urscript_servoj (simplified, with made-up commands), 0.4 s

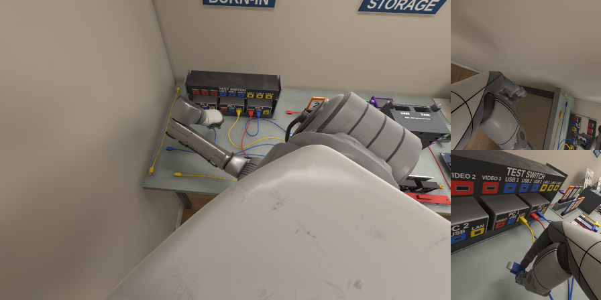R joints 12 9 -7 91 -28 -112 118, 518 -408 69, 17 -9 -98, -42 -91 1, 3, tips 16 37 134, 17 63 136, 7 49 67, -11 47 60. L joints -34 56 -51 109 27 28 119, 206 228 51, 33 -93 15, -67 -11 74, 104, tips 9 10 133, 25 -112 135, 6 -113 135, -11 -113 131. Torso joints 911. Base. Head -47 59. Camera 99 -48 751, 36 -38 -85, -73 -69 0
right: servoj([0.2130, 0.1631, -0.1306, 1.5867, -0.4872, -1.9600, 2.0617])
right: rq_move(249)
right: set_thumb([0.016, 0.037, 0.134])
right: set_index([0.017, 0.063, 0.136])
right: set_middle([0.007, 0.049, 0.067])
right: set_ring([-0.011, 0.047, 0.060])
left: servoj([-0.5921, 0.9701, -0.8852, 1.9013, 0.4727, 0.4882, 2.0726])
left: rq_move(0)
left: set_thumb([0.009, 0.010, 0.133])
left: set_index([0.025, -0.112, 0.135])
left: set_middle([0.006, -0.113, 0.135])
left: set_ring([-0.011, -0.113, 0.131])
set_torso([0.911])
set_base([0.000, 0.000, 0.0000])
set_head([-0.8141, 1.0221])

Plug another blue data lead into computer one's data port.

right: servoj([0.2676, 0.1138, 0.0725, 1.4873, -0.5669, -2.0127, 2.1556])
right: rq_move(255)
right: set_thumb([0.021, 0.073, 0.116])
right: set_index([0.025, 0.027, 0.115])
